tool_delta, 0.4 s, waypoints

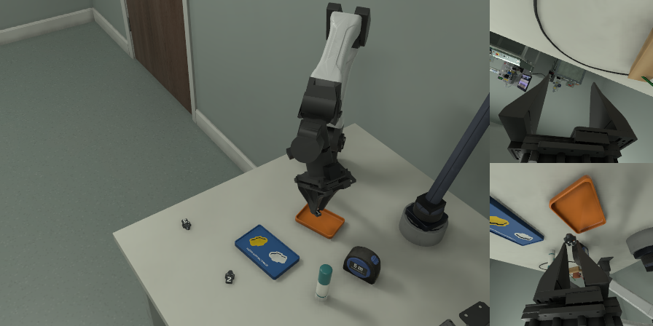R 162 815 764, 22 87 -44, 85 5 52, 19. L 309 765 347, -74 61 -30, 51 21 -83, 75. Camera 1685, 0 67 75, 100 0 0

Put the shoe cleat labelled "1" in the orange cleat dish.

R521525519499502506499
